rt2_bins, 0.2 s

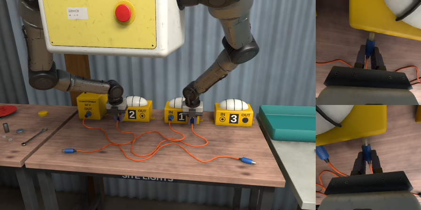R 542 -92 48, 23 4 -97, 17 -99 0, 18. L 478 273 46, 24 5 -97, 17 -99 0, 18. Base. Camera -587 -300 589, 88 30 -37, 31 -95 -2

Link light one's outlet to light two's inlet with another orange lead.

0 135 129 128 128 128 128 255 135 129 128 128 128 128 254 128 128 128
